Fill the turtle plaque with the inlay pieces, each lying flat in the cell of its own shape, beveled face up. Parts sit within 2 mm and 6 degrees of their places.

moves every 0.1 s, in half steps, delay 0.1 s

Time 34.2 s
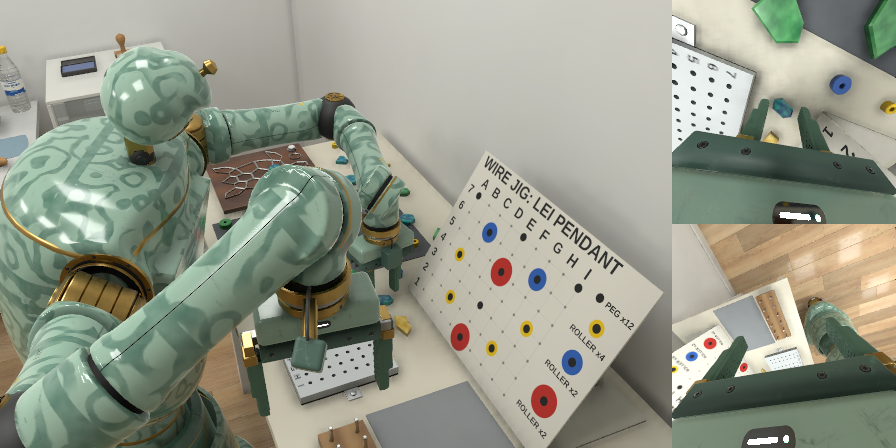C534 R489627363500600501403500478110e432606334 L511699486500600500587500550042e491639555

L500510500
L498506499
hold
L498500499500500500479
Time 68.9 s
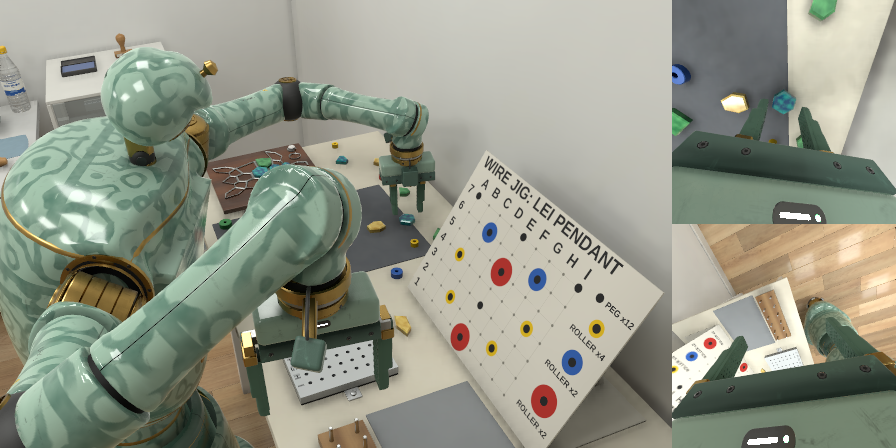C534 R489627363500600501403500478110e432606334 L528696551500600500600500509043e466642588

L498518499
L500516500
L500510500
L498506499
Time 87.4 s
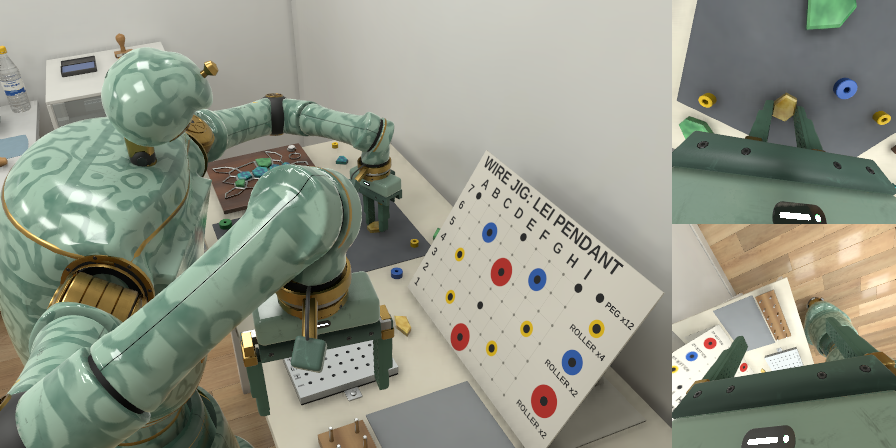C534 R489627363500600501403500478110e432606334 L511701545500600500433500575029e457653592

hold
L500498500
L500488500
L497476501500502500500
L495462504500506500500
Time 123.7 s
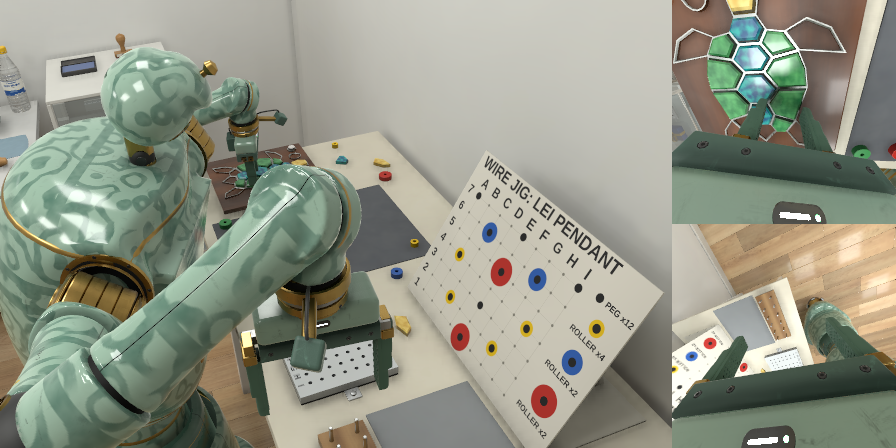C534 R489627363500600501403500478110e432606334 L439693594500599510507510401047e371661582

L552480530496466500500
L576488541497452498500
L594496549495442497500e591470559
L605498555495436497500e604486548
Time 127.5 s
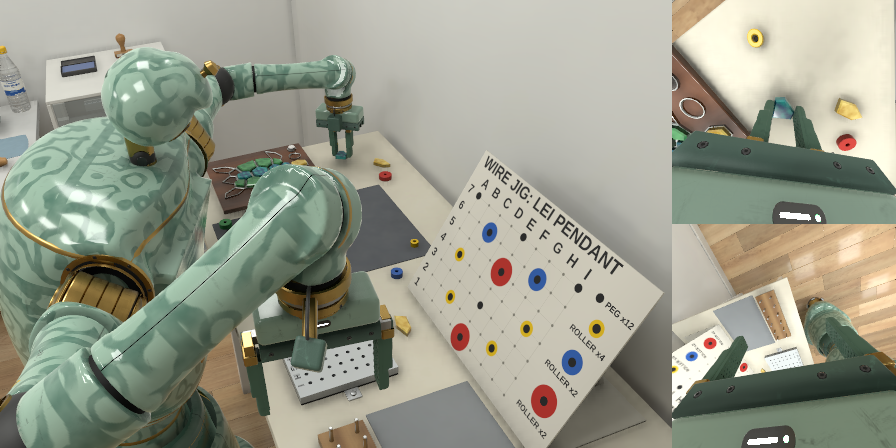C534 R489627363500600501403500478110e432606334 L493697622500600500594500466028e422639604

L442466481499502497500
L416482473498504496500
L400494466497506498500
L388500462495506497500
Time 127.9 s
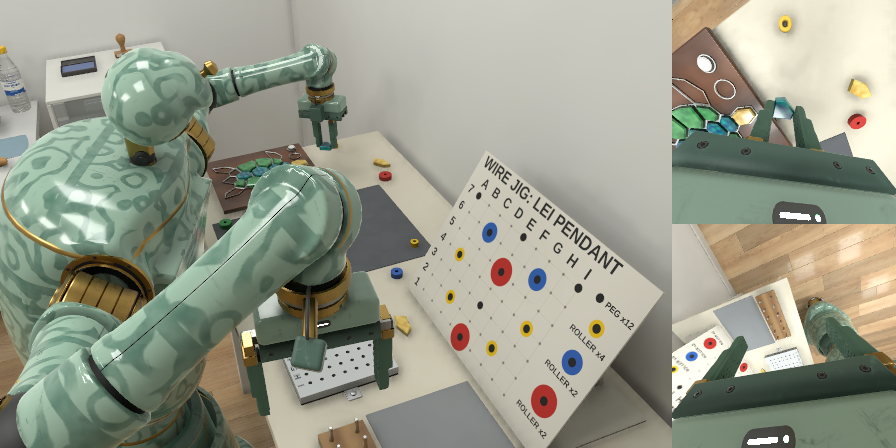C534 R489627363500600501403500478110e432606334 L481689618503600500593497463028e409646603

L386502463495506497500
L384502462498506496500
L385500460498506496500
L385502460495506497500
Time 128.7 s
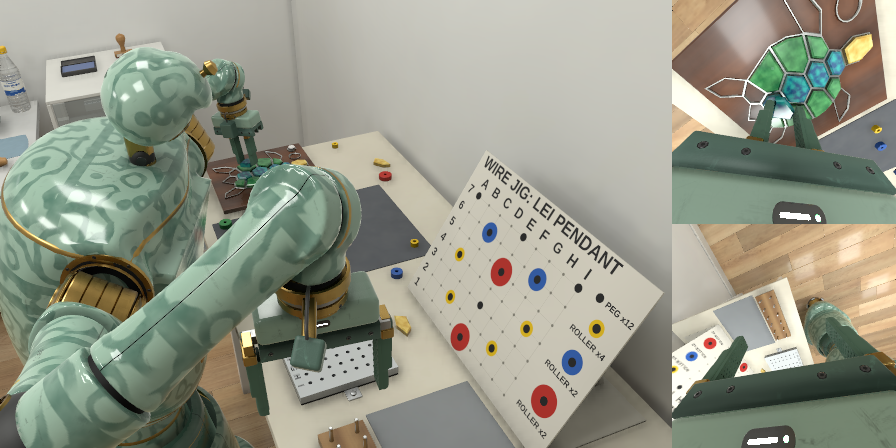C534 R488627363500600501403500478110e432606334 L433689602511599496589488456028e366661576

L466508487
L484506496
L494504499
hold
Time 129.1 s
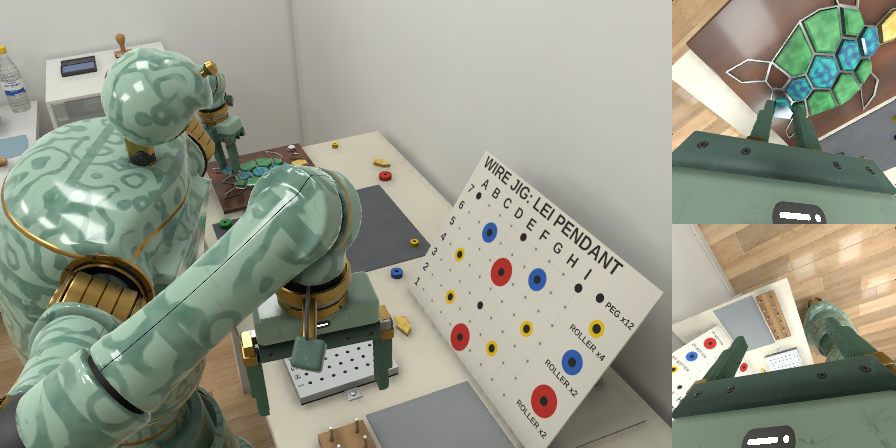C534 R489627363500600501403500478110e432606334 L425691599512599495588487455028e360664568

hold
L500500500
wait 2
L498504499
L497510501
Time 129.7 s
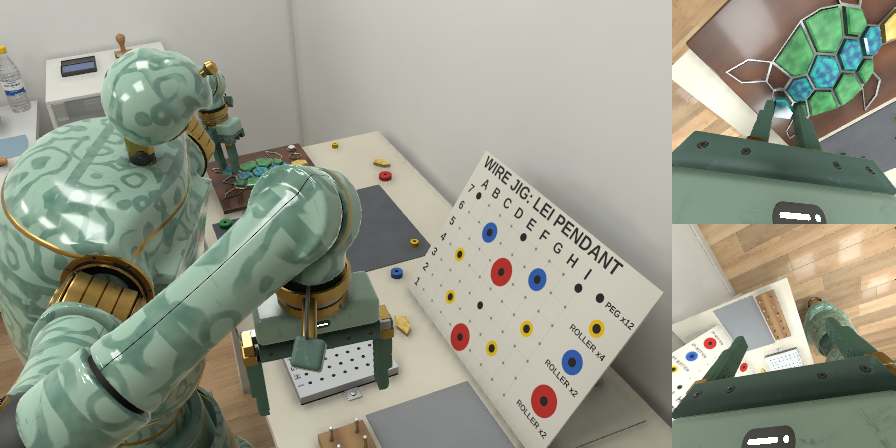C534 R489627363500600501403500478110e432606334 L424691599511599494588487455028e360664568

L497514501
L498516499
L498514499
L500512500
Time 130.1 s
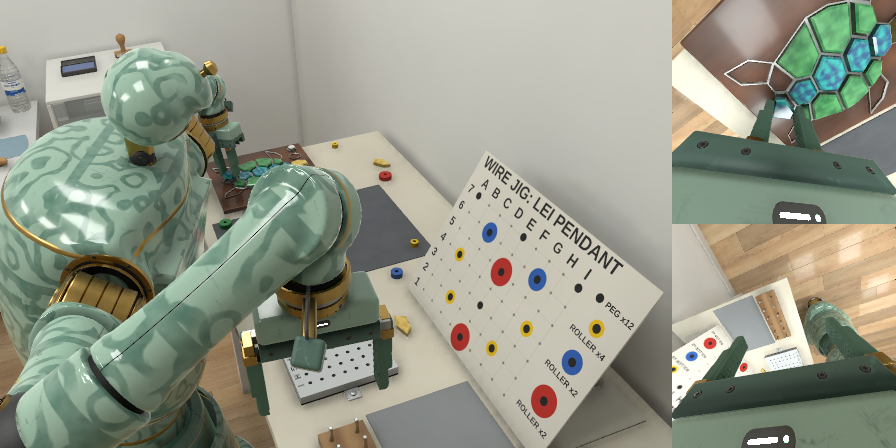C534 R489627363500600501403500478110e432606334 L424695599511599494588487455028e360666567

L499510502
L499506502
hold
hold
L497502501498500499510
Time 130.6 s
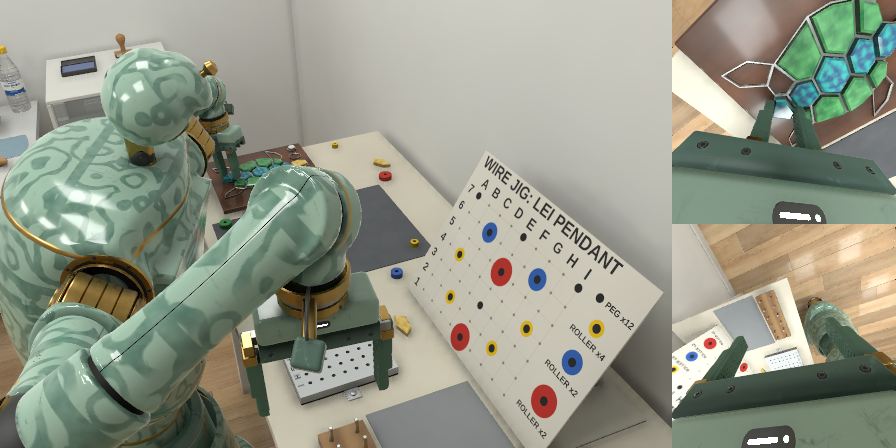C534 R489627363500600501403500478110e432606334 L424697599511599494588487455028e361668566

L497502501498500499506
L500500500500500500500
hold
hold
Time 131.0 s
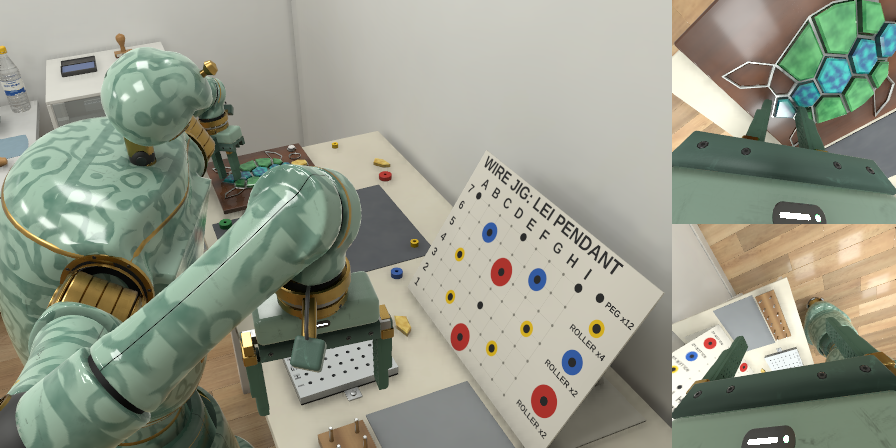C534 R489627363500600501403500478110e432606334 L424697599512599494588487455034e361669566

L498492499
L500484500
L506476501500498500500
L517470503500492500509
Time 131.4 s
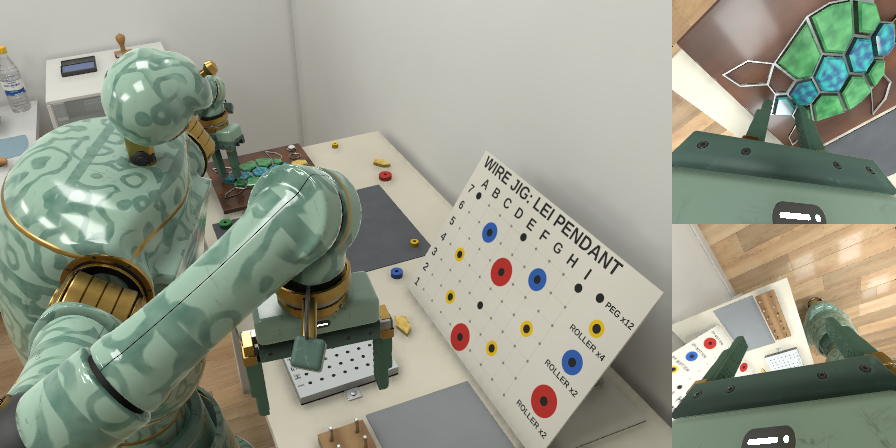C534 R489627363500600501403500478110e432606334 L424696599512599494588487455034e360667566

L539472508500482500500e517468542
L564478513501472503500e536466562
L593488518500460504500e557462581
L613494523501450503500e580464589
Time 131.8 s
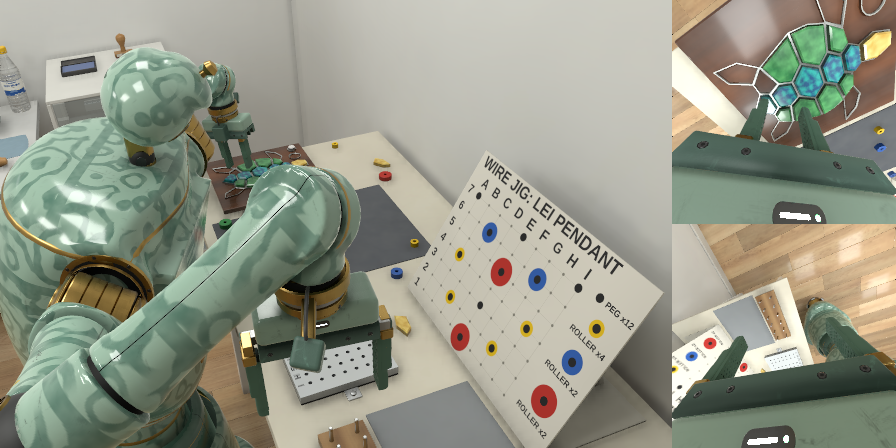C534 R488627363500600501403500478110e432606334 L433689601511599496594488467043e364660576

L624498525501444503500e602476583
Re500500500 L627498524499442502500e616478575
L631498524498442503500e626474565
L630498526500442504500e631462554
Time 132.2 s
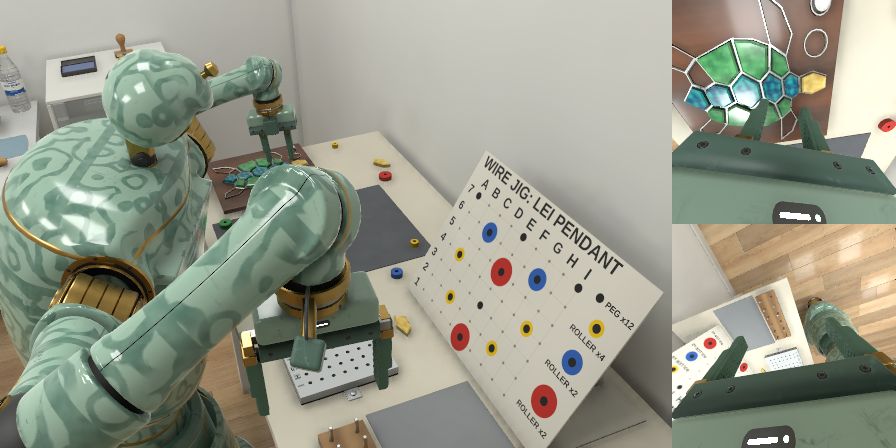C534 R489627363500600501403500478110e432606334 L459689606508600500599492507043e386653594

L630498526500440504500
L631498524499440502500
L630502523497442501500
L624506525497444501500
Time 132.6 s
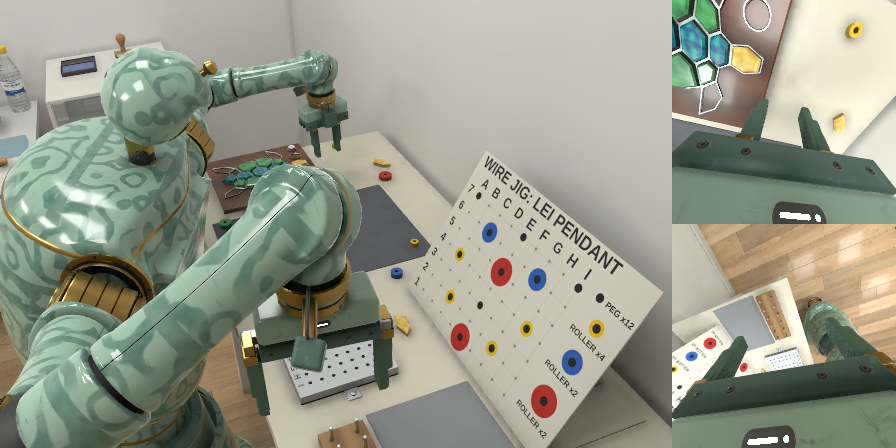C534 R489627363500600501403500478110e432606334 L488689611502600501587497550043e415642604

L610510521499452502500
L591514517499460502500
L564516513498472499500e575470478
L538516510499482497500
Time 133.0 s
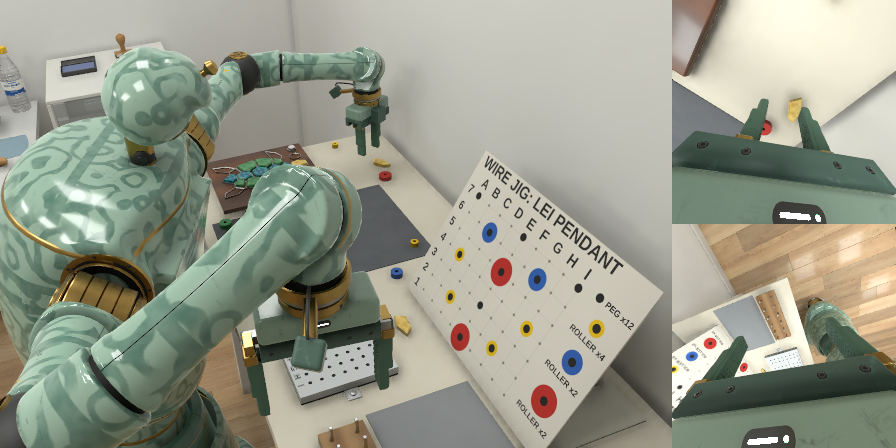C534 R489627363500600501403500478110e432606334 L510691615499600500566500575043e441631601

L517512507
L503510502501498498500
hold
hold
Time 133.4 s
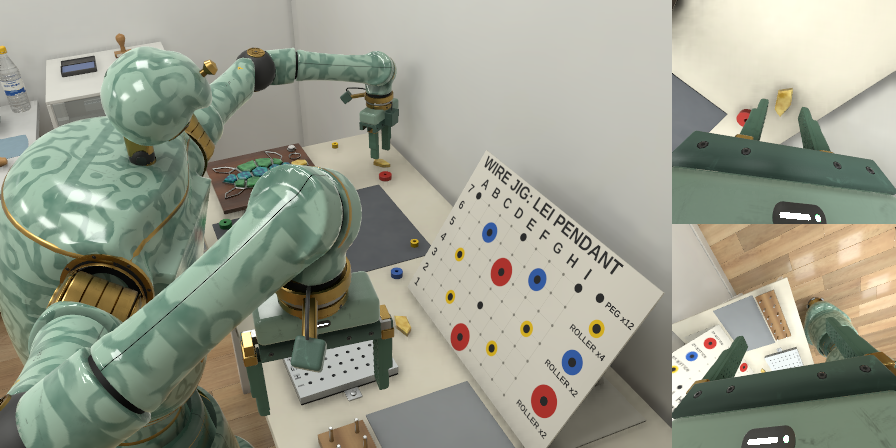C534 R489627363500600501403500478110e432606334 L517695617500600500556500583043e448629598

hold
hold
hold
L500506500500500500491
L500512500
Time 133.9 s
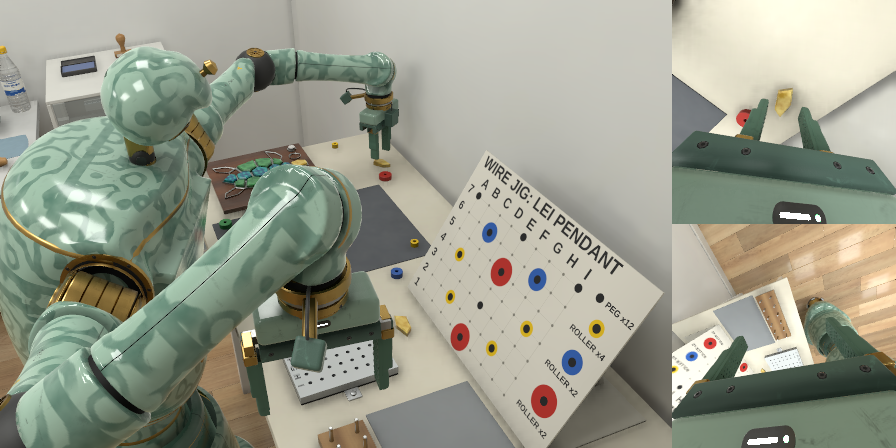C534 R489627363500600501403500478110e432606334 L517695617500600500556500583042e448629598

L501516498
L501518498e508496498
L500518500
L500514500
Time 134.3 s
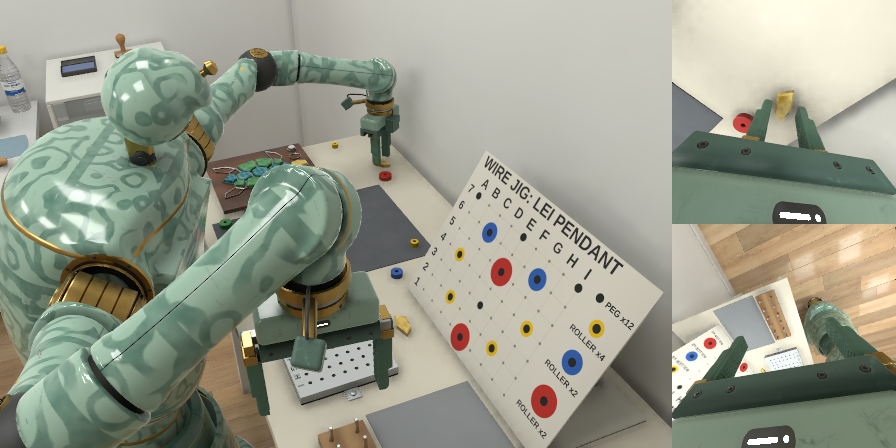C534 R489627363500600501403500478110e432606334 L517698617500600500556500583034e449629598

L497510501
L497506501
hold
L500500500500500500479
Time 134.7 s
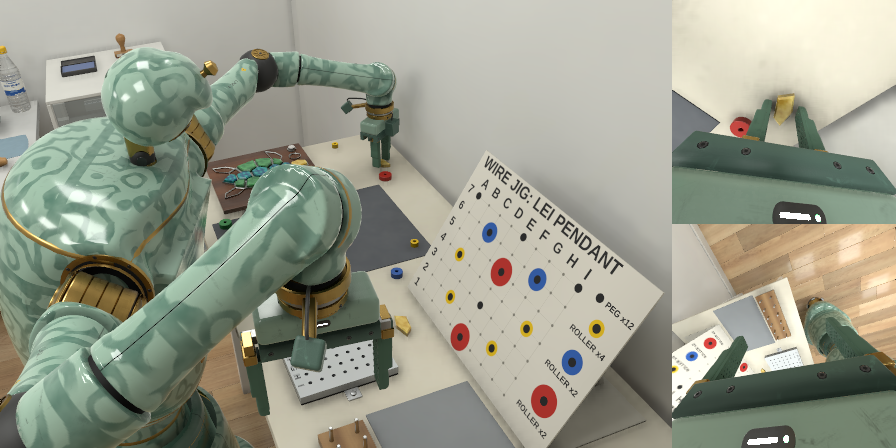C534 R489627363500600501403500478110e432606334 L517701617500600500556500583034e449629598

L500500500
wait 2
L500496500
L500478500
L498456499
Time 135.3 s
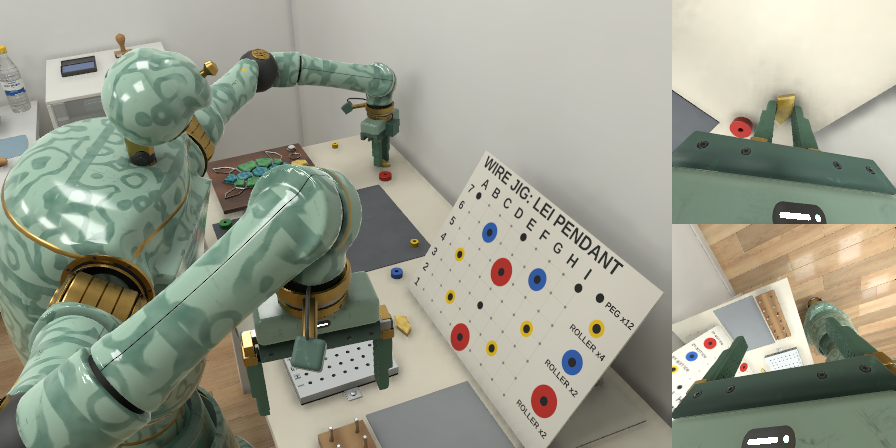C534 R489627363500600501403500478110e432606334 L518701617500600500556500583022e450629598

L494432494500504500500
L489418487500510500500
L477424471502524501500
L465440452502542501500
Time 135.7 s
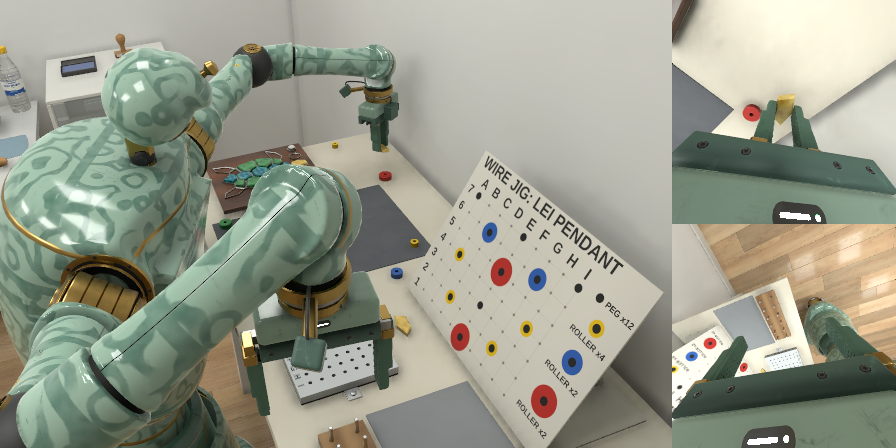C534 R489627363500600501403500478110e432606334 L517688615501600500559500581022e446626599

L450466430499560502500
L438488414499572502500
L433498407499580502500
L430500405499584502500
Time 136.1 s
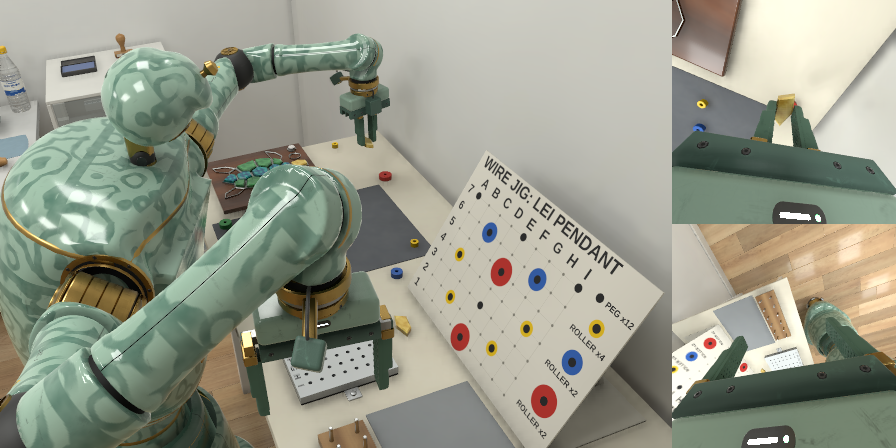C534 R489627363500600501403500478110e432606334 L509680604501600501583499556022e434630602

L429500402501584503500
L431500403501584503500
L431500403499584502500e478518502
L432500406499582502500
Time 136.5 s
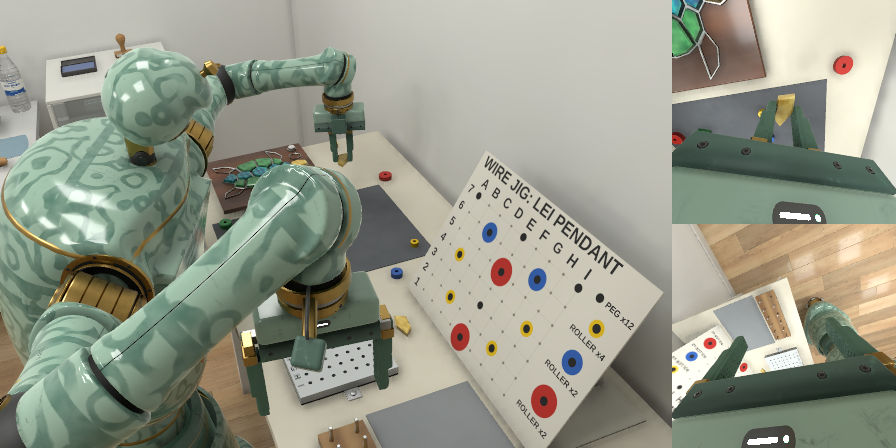C534 R489627363500600501403500478110e432606334 L492680581501600501599499489022e425639604

L436502418498572503500
L449500432498558503500
L465500452499542502500
L477500471499526502500
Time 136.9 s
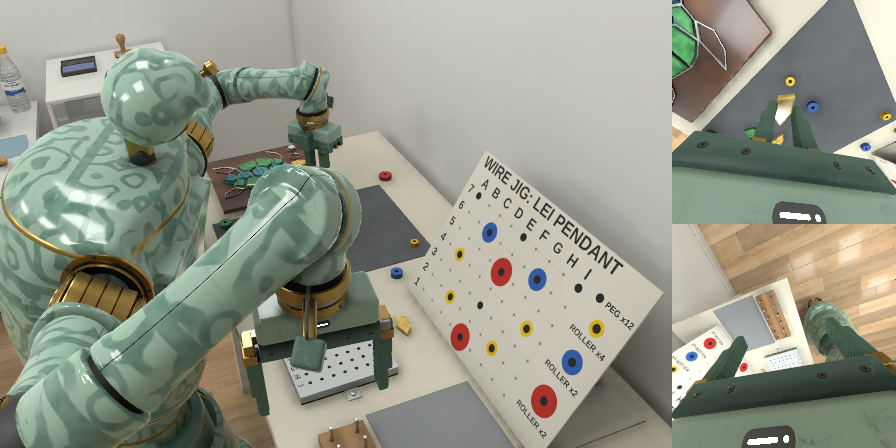C534 R489627363500600501403500478110e432606334 L481680564501600500583500444022e422641604

L488500484499512502500
hold
L498500499
hold
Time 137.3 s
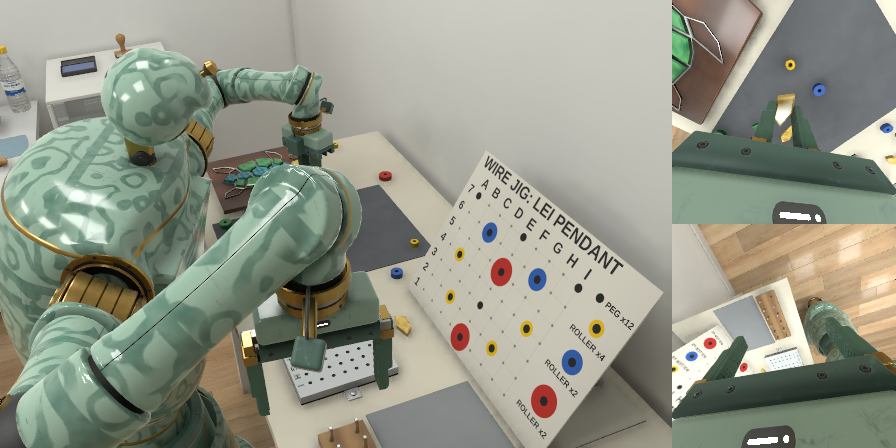C534 R489627363500600501403500478110e432606334 L477680559500600500572500431022e423641604

hold
hold
B497501502
B487505506
B474511512
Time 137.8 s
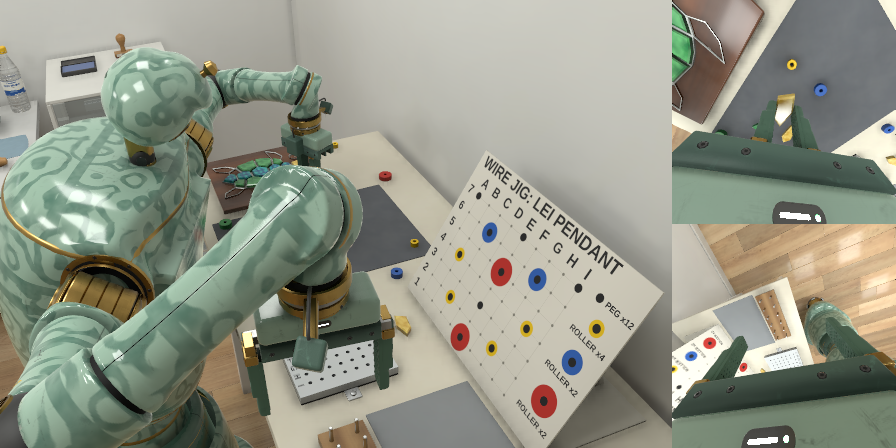C534 R489627363500600501403500477110e432606335 L477680559500600500572500431022e422641604

B463516519
B455519523
B451520524
B452520523
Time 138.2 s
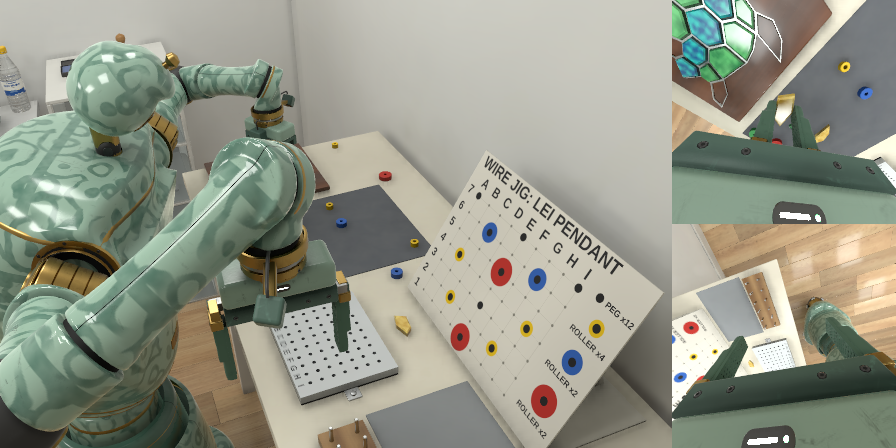C534 R477627378500600501404500471110e424606344 L453680573500600500576500436022e400641612

B457518521
B467514516
B479509510
hold
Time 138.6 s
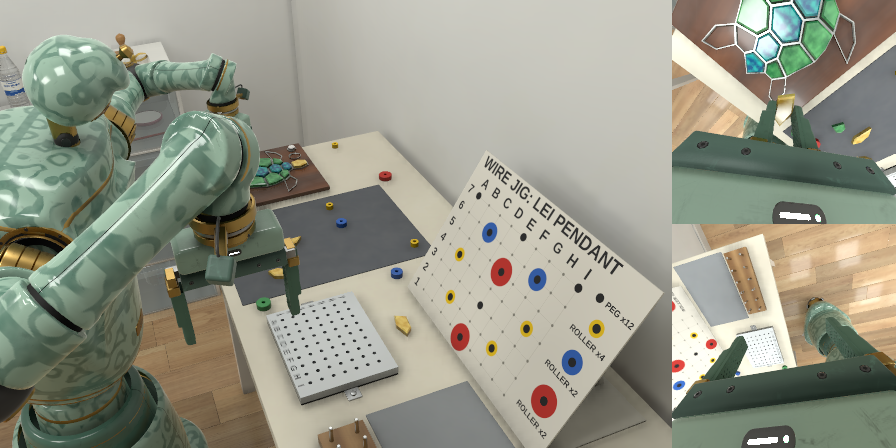C534 R465626389500600501406500466110e413606354 L431680583500600500580500440022e373641621

hold
hold
hold
hold
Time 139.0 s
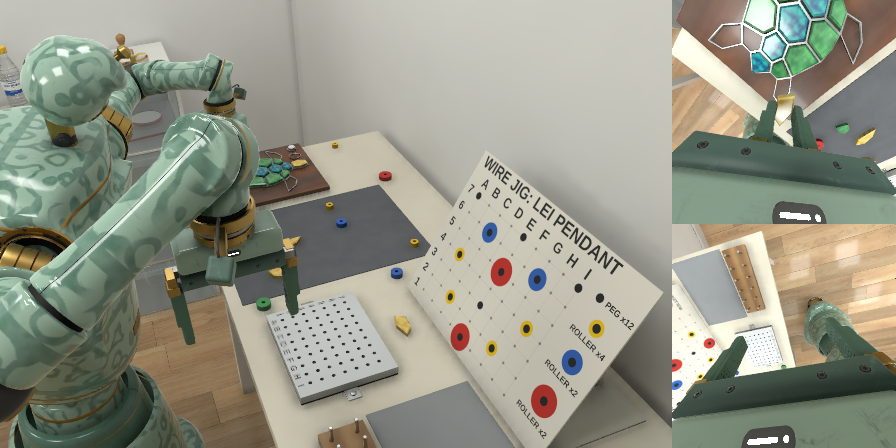C534 R465627390499600501406500466110e412606355 L429680584500600500580500440022e370641622

hold
hold
hold
hold
L498504499
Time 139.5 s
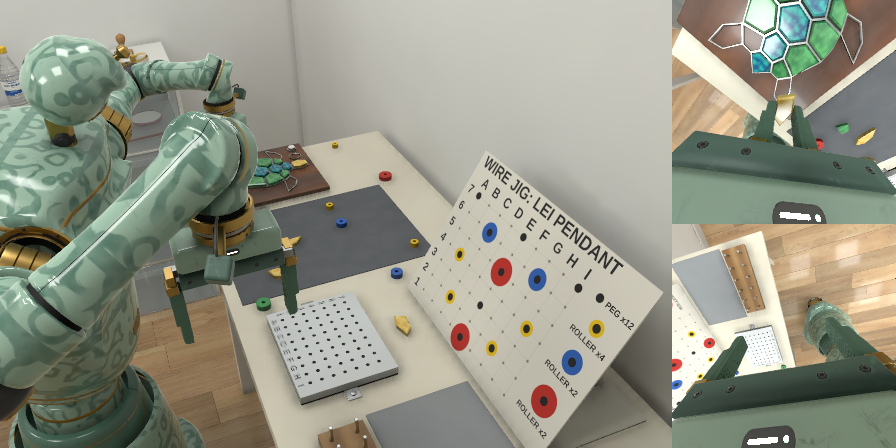C534 R465627391500600501406500466110e412606355 L429680584500600500580500440022e370641622

L498510499
L497518501
L496524502
L495528502
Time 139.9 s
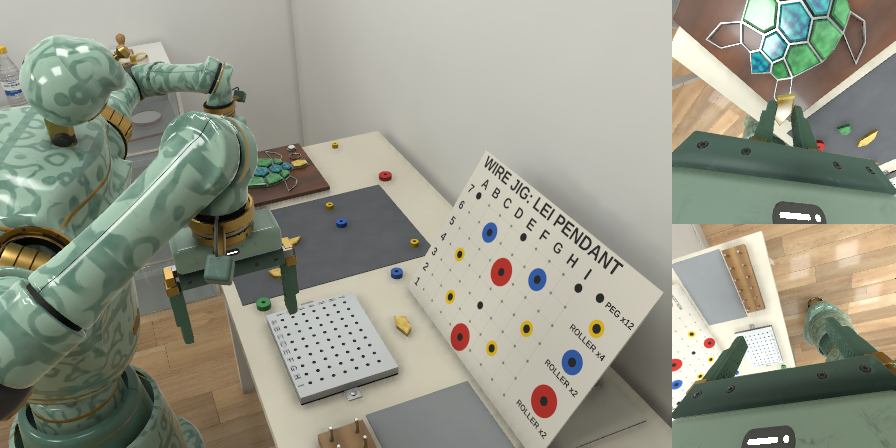C534 R465627390500600501406500466110e412606355 L429682584500600500580500440022e369642622

L495530502
L497528501
L498526499
L498520499
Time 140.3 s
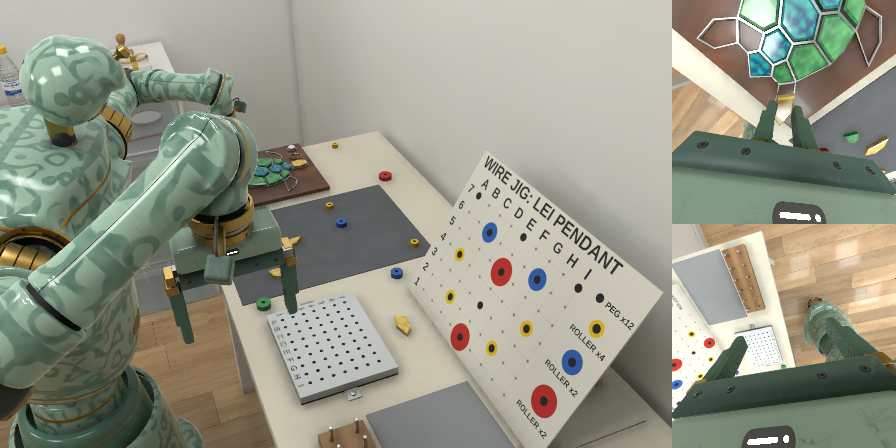C534 R465627391500600501406500466110e412606355 L428689584499600500580501440022e367644621

L500512500
L500506500
hold
hold
